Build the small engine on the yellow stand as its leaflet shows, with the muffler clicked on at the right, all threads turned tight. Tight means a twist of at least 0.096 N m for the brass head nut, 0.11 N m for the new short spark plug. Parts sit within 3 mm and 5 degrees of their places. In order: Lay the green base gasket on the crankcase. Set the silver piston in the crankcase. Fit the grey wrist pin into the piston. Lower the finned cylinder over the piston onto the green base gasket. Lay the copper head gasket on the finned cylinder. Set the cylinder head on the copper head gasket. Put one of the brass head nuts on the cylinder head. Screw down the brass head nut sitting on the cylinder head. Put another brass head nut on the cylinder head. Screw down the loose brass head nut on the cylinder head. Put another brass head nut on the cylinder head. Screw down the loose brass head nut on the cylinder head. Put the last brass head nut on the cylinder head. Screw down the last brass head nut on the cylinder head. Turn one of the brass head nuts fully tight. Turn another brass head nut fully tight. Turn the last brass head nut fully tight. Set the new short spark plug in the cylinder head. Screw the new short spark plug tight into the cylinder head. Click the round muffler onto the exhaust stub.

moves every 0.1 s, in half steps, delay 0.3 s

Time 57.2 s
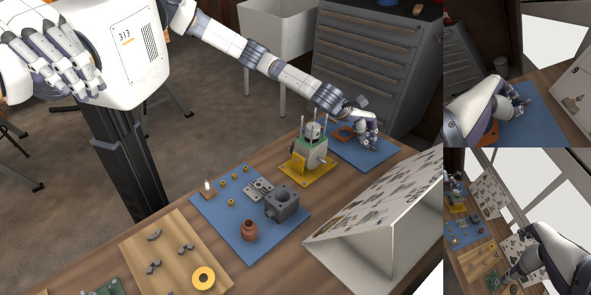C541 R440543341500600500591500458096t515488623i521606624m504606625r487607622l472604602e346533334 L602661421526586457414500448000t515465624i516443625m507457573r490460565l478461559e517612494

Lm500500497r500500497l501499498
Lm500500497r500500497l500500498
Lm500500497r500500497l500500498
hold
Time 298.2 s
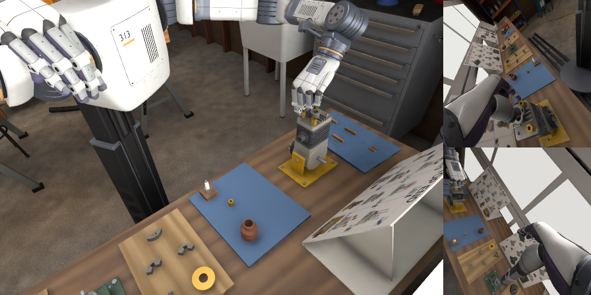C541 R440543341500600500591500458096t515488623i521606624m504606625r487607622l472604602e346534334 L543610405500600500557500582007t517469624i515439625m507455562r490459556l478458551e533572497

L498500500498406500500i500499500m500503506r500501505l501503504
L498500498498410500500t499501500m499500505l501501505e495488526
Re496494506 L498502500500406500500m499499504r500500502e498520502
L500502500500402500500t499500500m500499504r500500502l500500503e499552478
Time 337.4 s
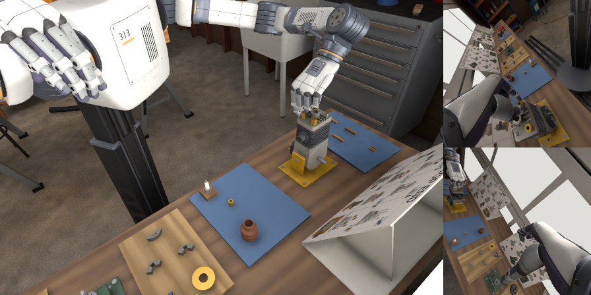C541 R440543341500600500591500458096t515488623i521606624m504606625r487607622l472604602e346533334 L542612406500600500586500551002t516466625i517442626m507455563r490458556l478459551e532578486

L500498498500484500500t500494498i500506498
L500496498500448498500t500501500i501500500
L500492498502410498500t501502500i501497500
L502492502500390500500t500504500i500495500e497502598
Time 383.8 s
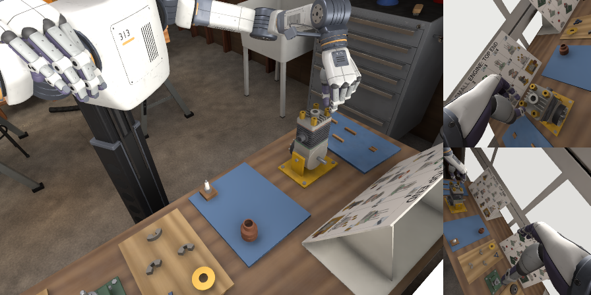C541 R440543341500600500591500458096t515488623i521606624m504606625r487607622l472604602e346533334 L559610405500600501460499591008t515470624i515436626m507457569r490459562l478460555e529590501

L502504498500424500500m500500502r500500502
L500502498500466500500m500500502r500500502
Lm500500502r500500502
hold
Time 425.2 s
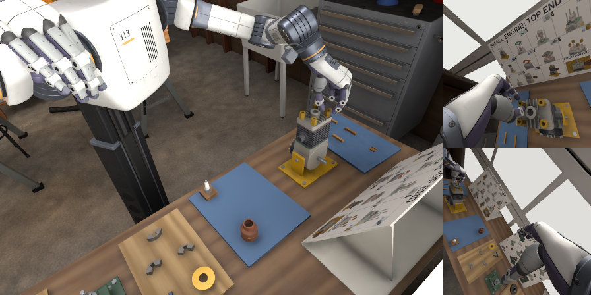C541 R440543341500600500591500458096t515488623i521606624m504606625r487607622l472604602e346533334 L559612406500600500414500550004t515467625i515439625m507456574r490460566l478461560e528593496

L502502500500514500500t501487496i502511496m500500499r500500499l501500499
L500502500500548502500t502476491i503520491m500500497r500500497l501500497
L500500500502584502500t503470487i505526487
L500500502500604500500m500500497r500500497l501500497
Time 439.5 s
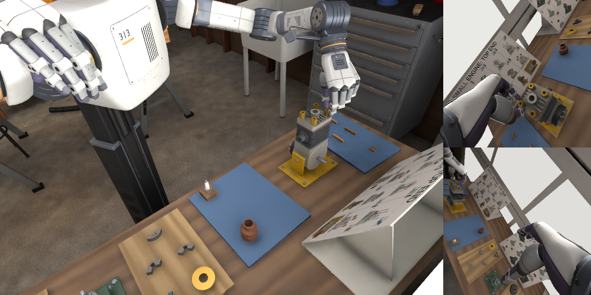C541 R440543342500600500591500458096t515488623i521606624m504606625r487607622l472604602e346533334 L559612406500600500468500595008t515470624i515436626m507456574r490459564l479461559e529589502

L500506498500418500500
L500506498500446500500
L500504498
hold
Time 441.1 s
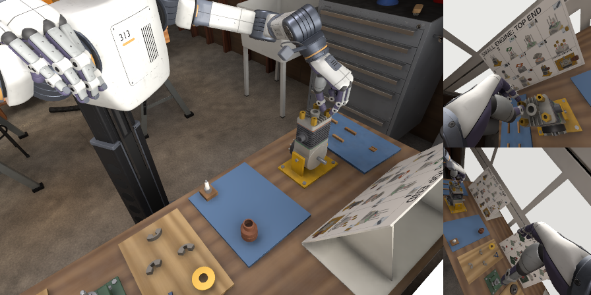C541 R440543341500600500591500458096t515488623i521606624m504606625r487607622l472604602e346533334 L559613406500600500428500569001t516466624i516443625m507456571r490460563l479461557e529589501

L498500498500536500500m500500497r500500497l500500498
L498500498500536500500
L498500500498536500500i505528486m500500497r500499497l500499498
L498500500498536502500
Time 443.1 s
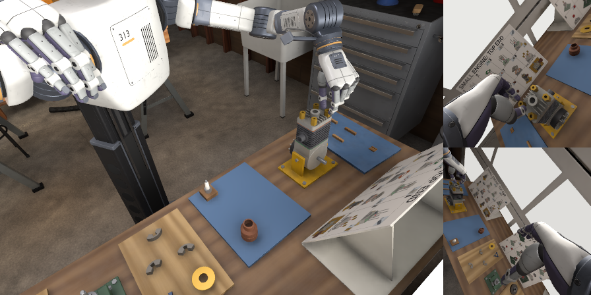C541 R440543341500600500591500458096t515488623i521606624m504606625r487607622l472604602e346533334 L559611406500600500475500597008t519469624i515438625m507455563r490458557l478459552e529588503

L498496504500492500500m499500506r500501504e502490508
L496490508500476500500m500500505r500500502l501500502e502490514
L492488512500460500500m500500502r500500502
L490494514500450500500m500500502r500500502
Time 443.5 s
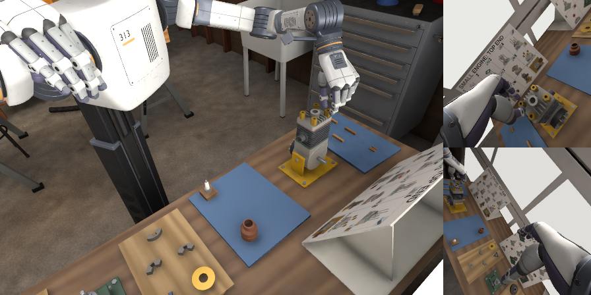C541 R440543341500600500591500458096t515488623i521606624m504606625r487607622l472604602e346533334 L559611406500600501473499596009t516470624i515436625m506457571r490460563l478461556e529587503

L490498516500446500500t500500501l500500502
L488500516500444500500
L488500516500442500500
L488500516500442500500
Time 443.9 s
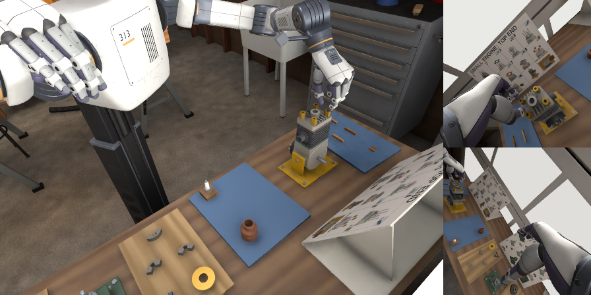C541 R440543342500600500591500458096t515488623i521606624m504606625r487607622l472604602e346533334 L557610409500600500440500580009t515470624i515436625m506457574r490460566l479461559e529587506

L490500514500444500500
L490502514500446500500
L492508512502458500500
L494518506502476500500
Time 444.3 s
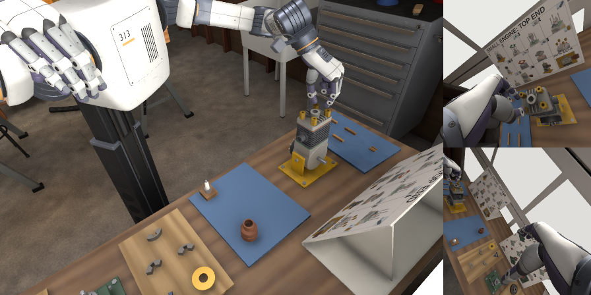C541 R440543342500600500591500458096t515488623i521606624m504606625r487607622l472604602e346533334 L554610412500600500413500550009t515470625i515436625m506457574r490460566l479461559e529588504

L498520502
L500514502
hold
L500500500
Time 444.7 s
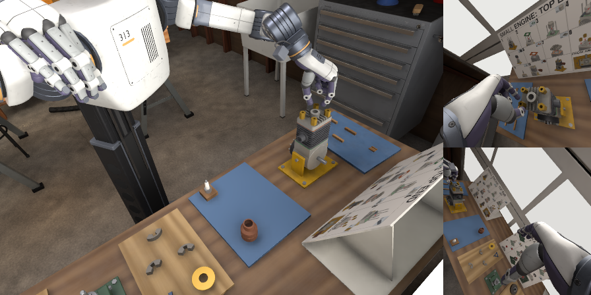C541 R440543341500600500591500458096t515488623i521606624m504606625r487607622l472604602e346533334 L553612413500600500407500535009t515470625i515436625m506457574r490460566l479461559e529590502

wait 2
Lt500494499i500504500
hold
Li500505500
Lt500501500i501505500
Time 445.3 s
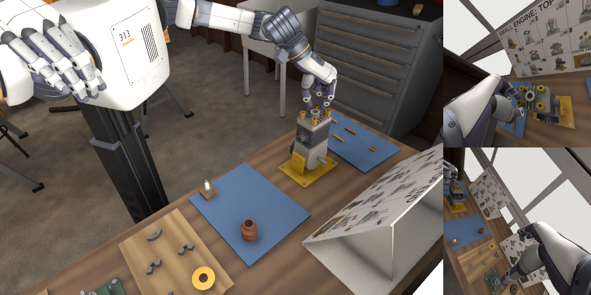C541 R440543341500600500591500458096t515488623i521606624m504606625r487607622l472604602e346533334 L553613413500600501407500536008t515470625i515436625m506457574r490460566l479461559e529590502

Lt500499500i500501500
Lt501484495i502515494m500500498r500500499l500500499
L500500500500508500500t503469487i505528486m500500497r500500497l500500497
L500500500498514500500t505461479i508536478m500500497l501500497
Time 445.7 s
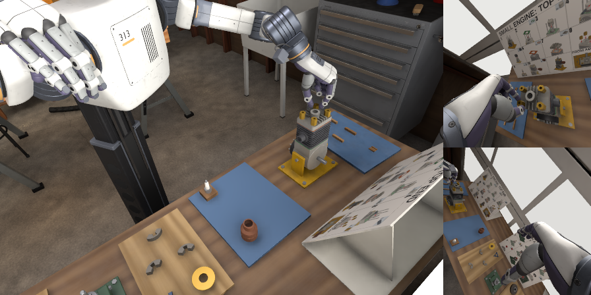C541 R440543341500600500591500458096t515488623i521606624m504606625r487607622l472604602e346533334 L553613413500600500407500536004t515468624i516440626m506457574r490460566l479461559e529590502

L500498500498518500500m500500497r500500497
L500498498500518500500t505461479m500500497r500500497l501499498
L500498498500520500500i508536478m500500497r500500497l500500498
L500498498500520500500m500500497r500500497l500500498
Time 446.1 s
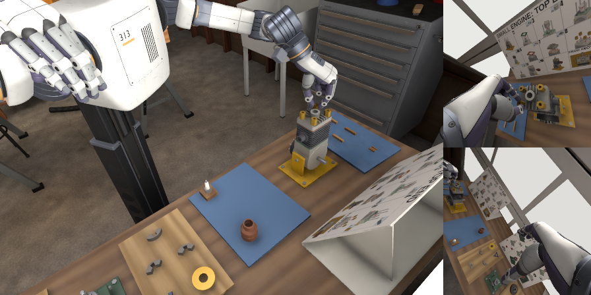C541 R440543342500600500591500458096t515488623i521606624m504606625r487607622l472604602e346533334 L553613414500600500411500545000t516464624i516442625m506457571r490460562l479460556e528590504

L500498498500520500500m500500497r500500497l500500498e500492516
L500498498500518500500
L500498498500518500500m500500497r500499498l500499498
L500498498498518500500
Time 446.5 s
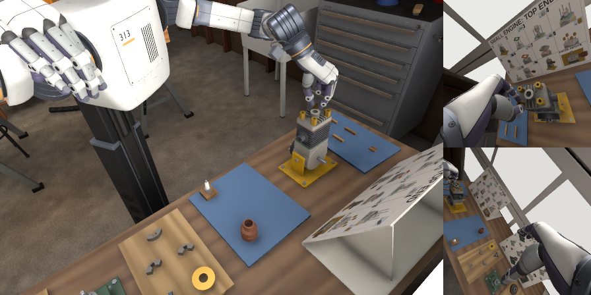C541 R440543342500600500591500458096t515488623i521606624m504606625r487607622l472604602e346533334 L553613413500600500418500557000t516465624i516443625m507456567r491460559l479460553e528590507

L500498498498520500500
L500498498500520500500m500499498r499499499l500499499
L500498498500520500500
L498498498500520500500
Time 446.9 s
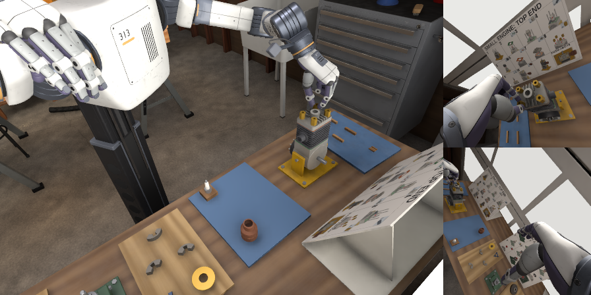C541 R440543342500600500591500458096t515488623i521606624m504606625r487607622l472604602e346533334 L553613413500600500426500567000t516465624i516443625m507456564r491459557l479459552e528589509

L498500498500518500500r500499499
L498498498500518500500
L498498498500520500500
L498498498500520500500
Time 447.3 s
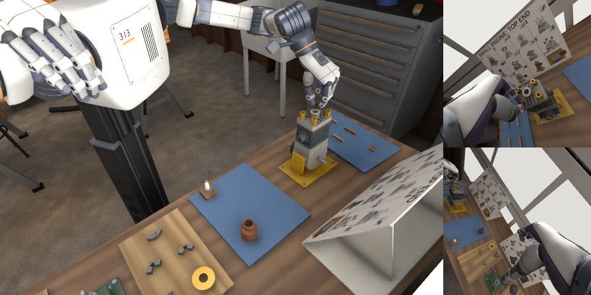C541 R440543342500600500591500458096t515488623i521606624m504606625r487607622l472604602e346533334 L553613413500600500434500575001t517465624i516443625m507455563r490458556l478458551e527589511

L498498498500520500500
L498498498500518502500
L498498498500512502500
L498498498500502500500
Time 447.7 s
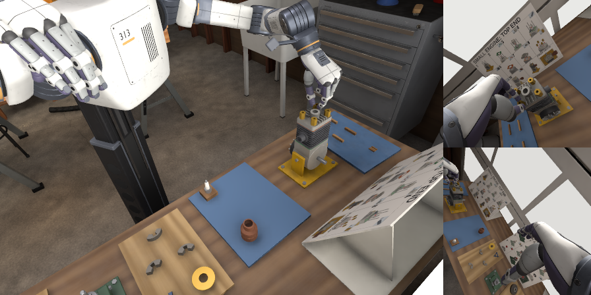C541 R440543342500600500591500458096t515488623i521606624m504606625r487607622l472604602e346533334 L553613414501600500446500584001t519464624i516442625m507455563r490458556l478458551e527588512

L498498498500488500500
L498500498500474500500t500462479r500499500
L498500498500468500500
L498498498500468500500
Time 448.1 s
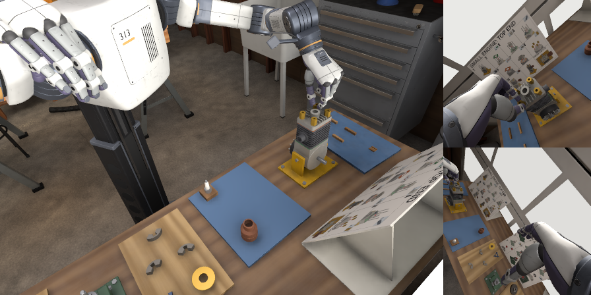C541 R440543342500600500591500458096t515488623i521606624m504606625r487607622l472604602e346533334 L553613414500600500444500583001t519465624i516443625m507455563r490458556l478458551e527588512

L500498498500478500500
hold
hold
L500500500500494500500t503470486i506529485
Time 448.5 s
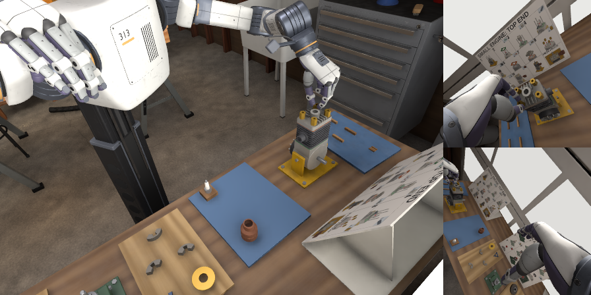C541 R440543342500600500591500458096t515488623i521606624m504606625r487607622l472604602e346533334 L553613413500600500430500572001t515465624i516443625m507455563r490457556l478458551e527589510

L502498500500488500500t501489497i502510497
L500498500500490500500t500501500i500499500e504492496
L500496500500494500500t500503500i499497500
L500494500500496500500t500504499i499496499
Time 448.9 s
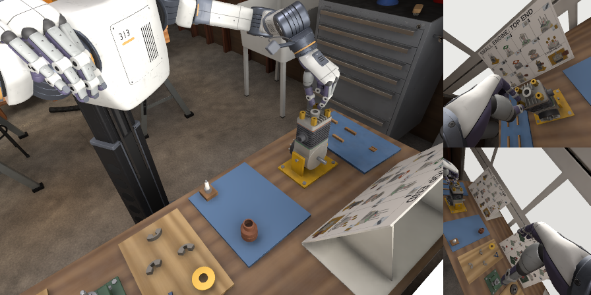C541 R440543342500600500591500458096t515488623i521606624m504606625r487607622l472604602e346533334 L553613413500600500427500569001t515465624i516442625m507455563r490457556l478458551e528589510

L500492500
Lt500503500i500499500m500500501
L500498500i500499501m500502504r500502504l500500503
Lt500501501m500501507r500501504l500501504
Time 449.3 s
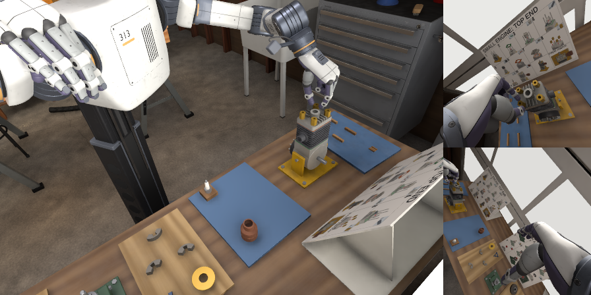C541 R440543341500600500591500458096t515488623i521606624m504606625r487607622l472604602e346533334 L553612413500600500425500566008t515470624i515438624m507455563r490457556l478458551e528588509

Li500499500m500499505r500502507l501502506
Lt500499500m500500503
L500506500500506500500m500500502r500501505l500500502
L500510500500510500500r500500502l500500502
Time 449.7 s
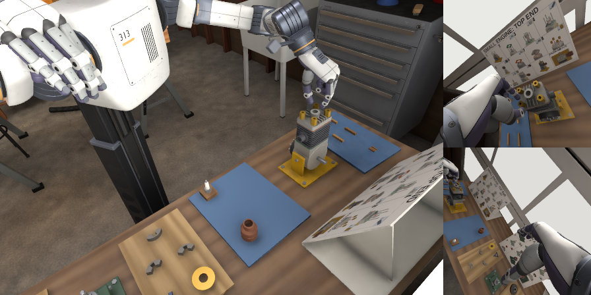C541 R440543341500600500591500458096t515488623i521606624m504606625r487607622l472604602e346533334 L553612413500600500425500566010t515471625i516437625m507456569r490459562l479460556e528588509

Lm499500502r500500502
Lm499500502
Lm500500502l500501501
Lm500500502
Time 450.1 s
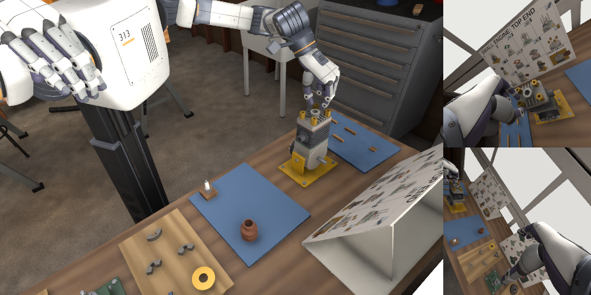C541 R440543342500600500591500458096t515488623i521606624m504606625r487607622l472604602e346533334 L553613413500600500428500570009t515470624i516436625m506457572r490460566l479460559e528588510

Lt500496500i500504500m500500502
hold
Lt500496500i500504500
Lt500501500i500504500
Li500504500
Lt501493498i501506498
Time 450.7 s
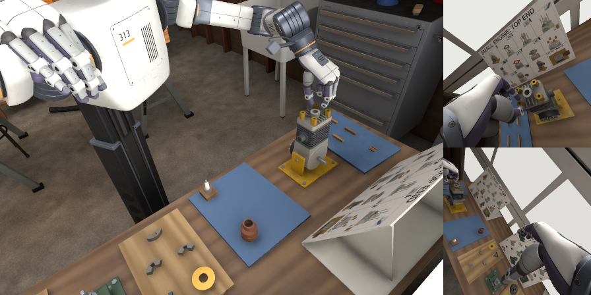C541 R440543342500600500591500458096t515488623i521606624m504606625r487607622l472604602e346533334 L553613413500600500428500569004t515467624i516440625m506457574r490460566l478461560e528588510

L500500500502502500500t502477492i504521491m500500498r500500497l501499498
L498500500502508500500t504464483i507532482m500500497
L498500500500514500500t505461480i507536478m500500497r500500497l501500497
L500500500498518500500m500500497r500500497l500500498
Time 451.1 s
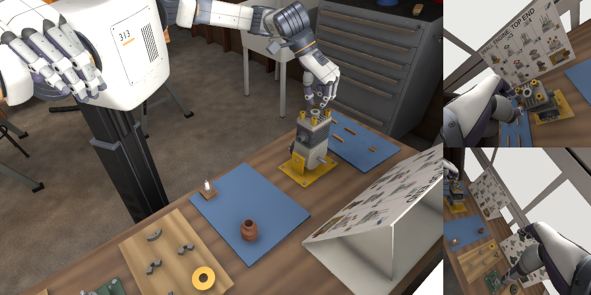C541 R440543341500600500591500458096t515488623i521606624m504606625r487607622l472604602e346533334 L553613413500600500428500569002t515467624i516442625m506457574r490460566l478461560e528588510

L500498498500520500500i508536478m500500497r500500497l500500498
L500500498500520500500m500500497r500500497l500500498
L498500498500518500500m500500497r500500497l501499498
L498500498500518500500
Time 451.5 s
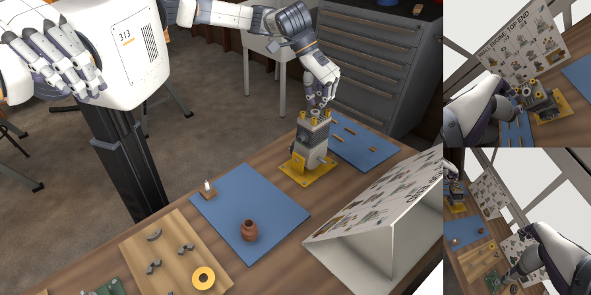C541 R440543342500600500591500458096t515488623i521606624m504606625r487607622l472604602e346533334 L553613414500600500437500577000t517465624i516443625m506456570r490460562l479460556e528588511

L498500498500520500500m500500497r500499497l500499498
L498500498500520500500
L496500498500520500500t501462480m500500497l500500498
L496500498500520500500
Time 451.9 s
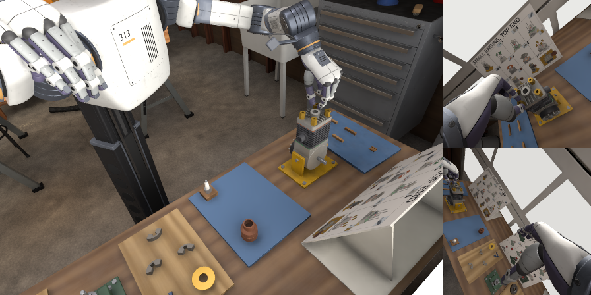C541 R440543342500600500591500458096t515488623i521606624m504606625r487607622l472604602e346533334 L553613414500600500448500585000t518465624i516443625m506456567r491460559l479459553e528588512

L496500498500520500500m500499498r499499499l500499499
L496500498500518502500
L496500498500518502500
L496500498500520500500t499463480i508537477r500498499
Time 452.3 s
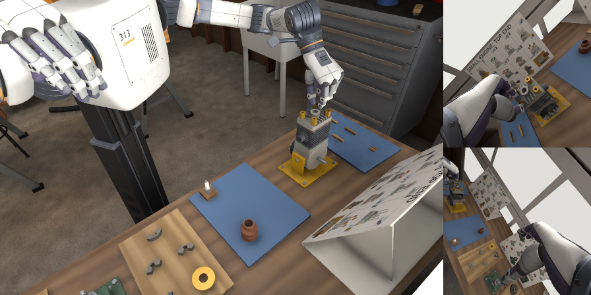C541 R440543342500600500591500458096t515488623i521606624m504606625r487607622l472604602e346533334 L553613414501600500460500591000t519464624i516442625m506456564r490459557l479459552e528588513

L496500498500520500500
L496500498500520500500
L496500498500520500500
L496500498500520500500
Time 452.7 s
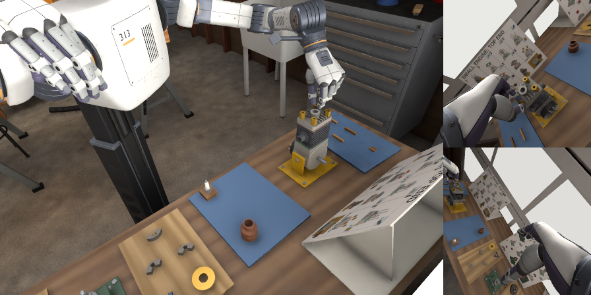C541 R440543342500600500591500458096t515488623i521606624m504606625r487607622l472604602e346533334 L554613414500600500470500595001t519464624i516442625m506455563r490457556l478458551e528588513

L496500498500520502500
L496500498500520502500
L496500498500520500500
L494500498500514500500t497463480
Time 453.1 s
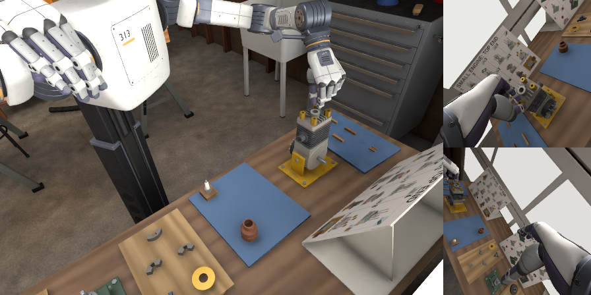C541 R440543342500600500591500458096t515488623i521606624m504606625r487607622l472604602e346533334 L554613413500600500484500599001t519464624i516442625m506455563r490457556l478458551e528588512

L494500498500504500500
L494500498500488500500
L496500498500476500500e500494510
L496500498500468502500t495463480
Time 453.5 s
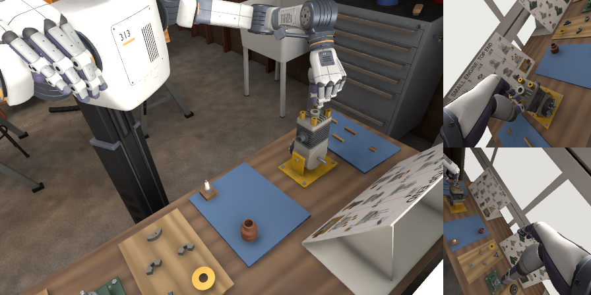C541 R440543342500600500591500458096t515488623i521606624m504606625r487607622l472604602e346533334 L554613413501600500492500600001t520464624i516442625m506455563r490457556l478458551e528588511

L498500498500468500500
L498500498500480500500
L498500498500492500500
L500500498
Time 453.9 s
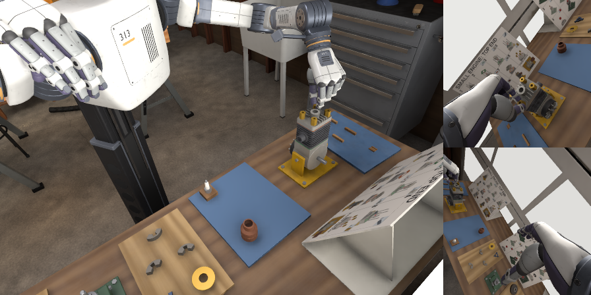C541 R440543342500600500591500458096t515488623i521606624m504606625r487607622l472604602e346533334 L553613413500600500473500596001t517465624i516442625m506455563r490457556l478458551e528587513

hold
Lt498471486i506530484
L500500498500494500500t499490497i502511496
L500500500500490500500t500501500i500499500
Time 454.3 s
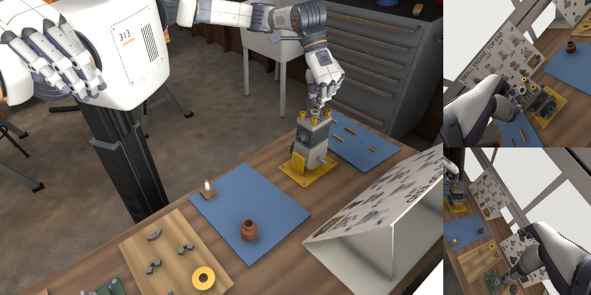C541 R440543342500600500591500458096t515488623i521606624m504606625r487607622l472604602e346533334 L553613413500600500469500595001t516464624i516442625m506455563r490457556l478458551e528587513

L500498500500490500500t500502500i500497500
L500498500502494500500t500504500i500496500
L500494500
L500492500
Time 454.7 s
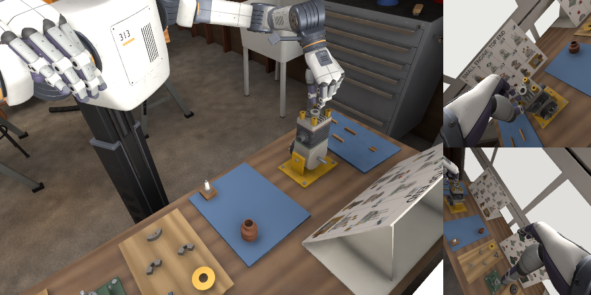C541 R440543342500600500591500458096t515488623i521606624m504606625r487607622l472604602e346533334 L553613413500600500464500593005t516468624i516440625m506455563r490457556l478458551e528587514

Lt499501500i499499500m500501505r500502504l501502502
Lm500501504l500501503
Lm500501508r500502507l500502506
Li500499500r500500504
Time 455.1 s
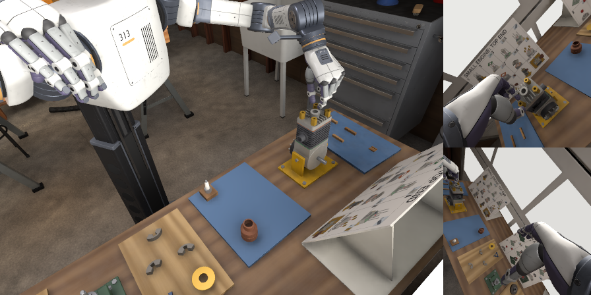C541 R440543341500600500591500458096t515488623i521606624m504606625r487607622l472604602e346533334 L553612413500600501463500593008t516470624i515437625m507456566r490458558l479459552e528586513

L498500498m500499504r500500502l500500503
L494492486500496500500m500500502r500500502l501500502
L489486470500494500500m500500502r500501503
L485488454500492500500r500500502
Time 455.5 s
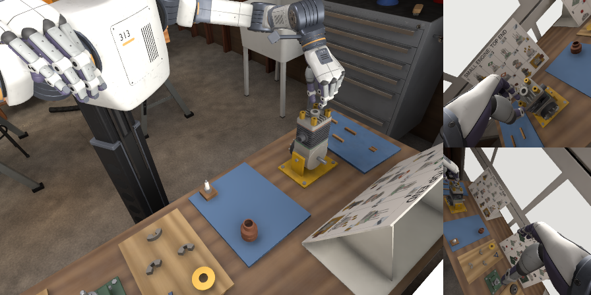C541 R440543341500600500591500458096t515488623i521606624m504606625r487607622l472604602e346533334 L553612413500600501463500593009t515470624i515436625m507456572r490459563l478460558e528586513

L481496445500490500500m500500502r500500502l500500501
L481502443500490500500
L483506450500492500500
L489514468500494500500
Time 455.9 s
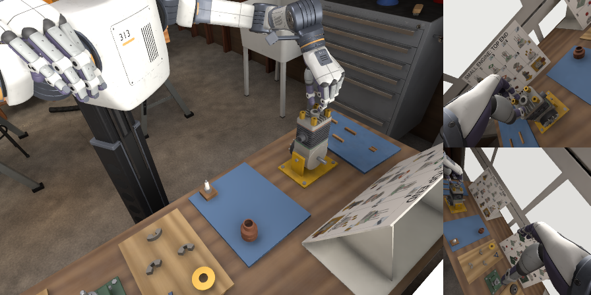C541 R440543341500600500591500458096t515488623i521606624m504606625r487607622l472604602e346533334 L550610404500600500457500590009t515470624i515436625m507457574r490460566l479461559e530586505

L496520488
L500516500
hold
hold
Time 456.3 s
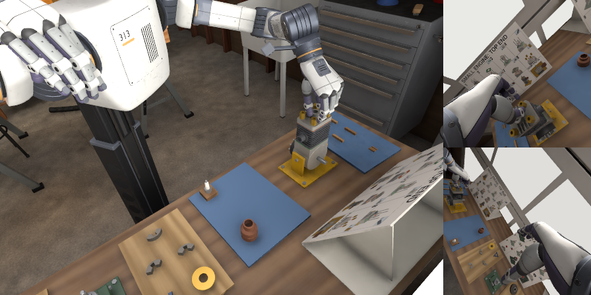C541 R440543341500600500591500458096t515488623i521606624m504606625r487607622l472604602e346533334 L548613398500600501454499589009t515470624i515436625m507457574r490460566l479461560e530587498

hold
Lt499495500i500504500
hold
Li500505500
Lt500501500i500505500
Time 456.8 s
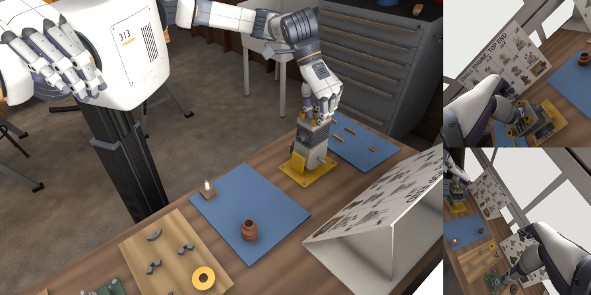C541 R440543341500600500591500458096t515488623i521606624m504606625r487607622l472604602e346533334 L548613398500600501454500589009t515470624i515436625m507457574r490460566l479461560e530588499

Li500505500
L500500500500502500500t501491497i501508497m500500499r500500499
L500500500500508500500t503475491i504522490m500500497r500500497l500500498
L500500500498512500500t505463482i507533480l501500497
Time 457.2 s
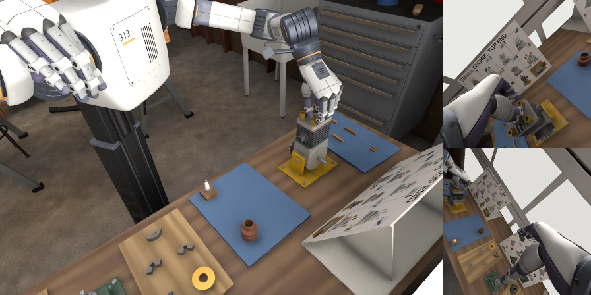C541 R440543342500600500591500458096t515488623i521606624m504606625r487607622l472604602e346533334 L548613398500600500454500589004t515468625i516441626m507457575r490460566l479461560e530588499

L500500500498516500500t505461480i507536478m500500497r500500497
L498498500500518500500m500500497r500500497l501499497
L500498500500518500500t506461479m500500497r500500497
L500500500500518500500m500500497r500500497l500500498
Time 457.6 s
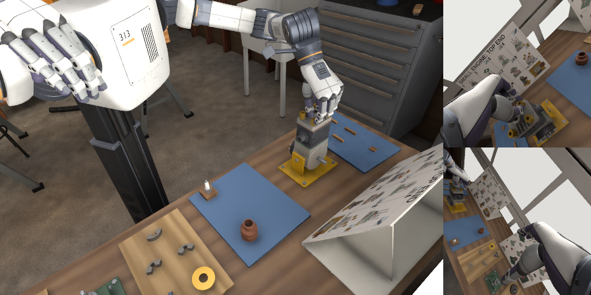C541 R440543342500600500591500458096t515488623i521606624m504606625r487607622l472604602e346533334 L548613398500600500461500592000t514465624i517443625m507457571r490460563l479461557e529588499

L500500500500518500500t507461479m500500497r500500497l500500498
L500498500500518500500
L500498500500518500500m500500497r500499498l500499498
L500500500500516500500e502492500
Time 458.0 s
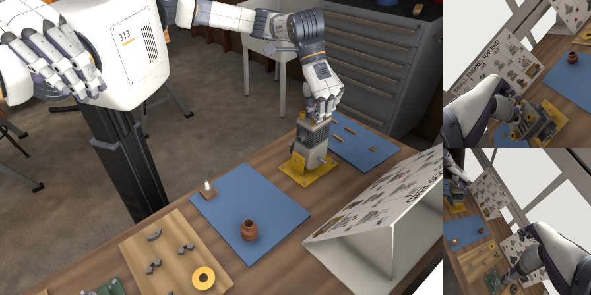C541 R440543342500600500591500458096t515488623i521606624m504606625r487607622l472604602e346533334 L548613398500600500473500596000t514465624i516443625m507457568r490460559l479460554e530588499

L498500500500516500500
L498498500500518500500m500499498r499499498l500499499
L498498500500518500500
L498500500500518500500
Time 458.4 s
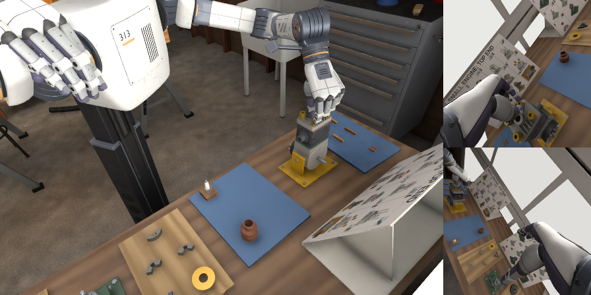C541 R440543341500600500591500458096t515488623i521606624m504606625r487607622l472604602e346533334 L548613398500600500485500599000t515465624i516443625m507456565r491459558l479459552e530587499

hold
L498498500500502500500
L500498500500488500500
L500500500500474500500
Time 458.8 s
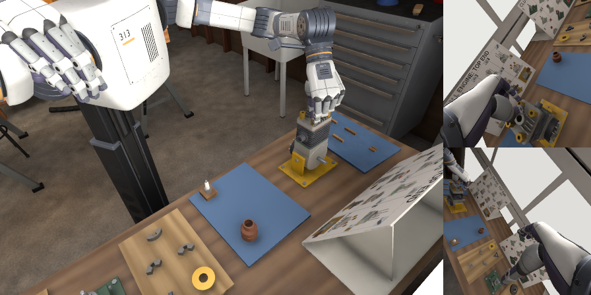C541 R440543341500600500591500458096t515488623i521606624m504606625r487607622l472604602e346533334 L548613398500600500496500600001t515465624i516443625m507455563r490458556l478458551e530587499

L500500500500466500500
L500498500500468500500
L502498500500480500500
hold
